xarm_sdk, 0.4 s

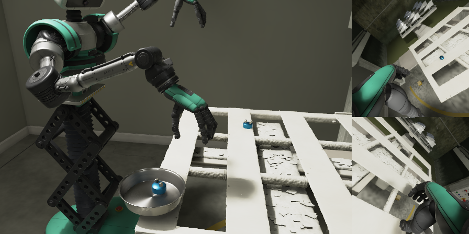R 580 -532 105, 2 -10 -100, 100 -8 3, 60, tips 15 9 124, 22 84 125, 4 84 125, -12 85 122, -27 87 110. L 496 -28 335, 0 0 -100, -100 0 0, 96, tips 15 12 123, 21 -106 124, 4 -106 125, -13 -107 122, -28 -104 102. Camera 655 -1212 431, -16 91 -38, 99 17 0
right.set_servo_cartesian([579.9, -532.5, 105.1, 178.2, 5.4, 85.1])
right.set_gripper_position(530)
right.move_thumb(14.8, 9.3, 124.2)
right.move_index(21.6, 84.0, 124.9)
right.move_middle(4.1, 84.4, 124.7)
right.move_ring(-12.5, 84.8, 121.9)
right.move_little(-27.2, 86.5, 109.6)
left.set_servo_cartesian([496.2, -28.3, 335.4, -180.0, 0.1, -90.0])
left.set_gripper_position(850)
left.move_thumb(15.0, 11.9, 123.1)
left.move_index(21.1, -105.6, 124.2)
left.move_middle(4.0, -106.2, 125.3)
left.move_ring(-12.6, -106.9, 121.5)
left.move_little(-28.2, -104.4, 102.2)

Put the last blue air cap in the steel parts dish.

right.set_servo_cartesian([626.8, -438.8, 104.0, 176.9, 9.7, 95.6])
right.set_gripper_position(528)
right.move_thumb(15.0, 9.7, 124.1)
right.move_index(21.5, 84.8, 124.9)
right.move_middle(4.1, 84.6, 124.8)
right.move_ring(-12.4, 84.3, 121.8)
right.move_little(-27.1, 86.5, 109.6)
left.set_servo_cartesian([496.3, -28.0, 335.2, -180.0, 0.0, -90.0])
